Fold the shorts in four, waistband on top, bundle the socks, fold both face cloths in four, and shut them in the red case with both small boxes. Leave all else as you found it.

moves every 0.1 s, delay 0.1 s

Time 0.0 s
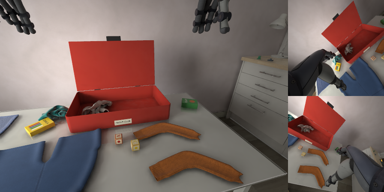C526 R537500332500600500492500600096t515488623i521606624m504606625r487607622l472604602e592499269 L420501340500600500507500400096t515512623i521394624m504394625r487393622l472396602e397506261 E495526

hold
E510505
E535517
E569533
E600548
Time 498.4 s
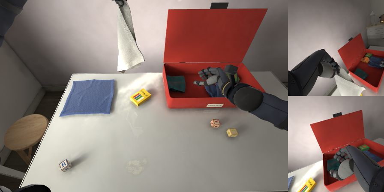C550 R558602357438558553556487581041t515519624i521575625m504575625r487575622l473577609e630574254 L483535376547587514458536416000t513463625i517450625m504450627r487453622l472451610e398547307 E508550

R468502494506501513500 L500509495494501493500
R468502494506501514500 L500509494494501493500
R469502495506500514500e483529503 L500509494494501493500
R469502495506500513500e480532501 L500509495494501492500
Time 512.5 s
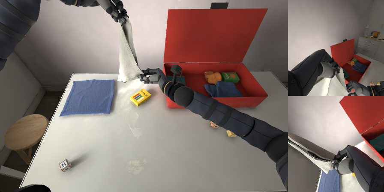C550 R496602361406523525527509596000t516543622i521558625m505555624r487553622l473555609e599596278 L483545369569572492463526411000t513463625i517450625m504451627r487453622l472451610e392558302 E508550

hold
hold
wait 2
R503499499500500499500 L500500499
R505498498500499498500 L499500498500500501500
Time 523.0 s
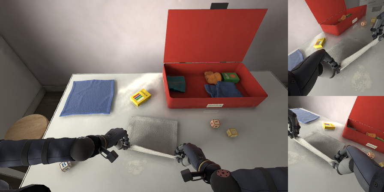C550 R536652289467594507502493600000t516543622i521558625m505555624r487553622l473555609e627581255 L481653302533594492458507409000t513463625i517450625m504451627r487453622l472451610e377589269 E508550

R501489503499499500500 L500493503498500500500e500494507
R501488506498499500500 L500492505498499500500e500493508
R501488509497499500500 L501492507498499501500
R502489513496499500500e501483510 L502492510496499502500
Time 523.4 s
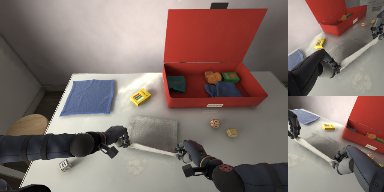C550 R536648291467594505501495600000t516543622i521558625m505555624r487553622l473555609e628577256 L481650303532594490459504409000t513463625i517450625m504450627r487453622l472451610e377587272 E508550

R503491517494498500500 L502493513494499502500
R503493521493498499500 L502495516493498502500
R503494523493498500500 L501497518493498502500
R502496522492497500500 L502498518493498502500
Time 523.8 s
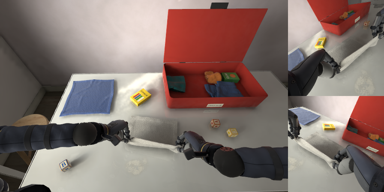C550 R537644297467594496499503600000t516543622i521558625m505555624r487553622l473555609e628570260 L482647308530594483460496408000t513463625i517450625m504450627r487453622l472451610e379585277 E508550

R503498522492497500500 L502499518493498502500
R503500522493497500500 L502501517493498502500
R503501522493497500500e493483516 L502501517493498502500
R503501522493498500500e490483518 L502501517493498502500
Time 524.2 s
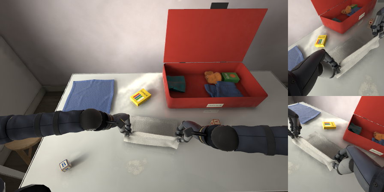C550 R538643306468593485494514599000t516543622i521558625m505555624r487553622l473555609e626563266 L482647315528593474463486408000t513463625i517450625m504450627r487453622l472451610e383584283 E508550

R502501522493498499500e489483519 L502502518493498502500
R502503522492497499500e487484520 L502503517493498503500
R503504522492497500500e486486519 L502504517493498503500
R503505522493498500500 L502504517494498502500
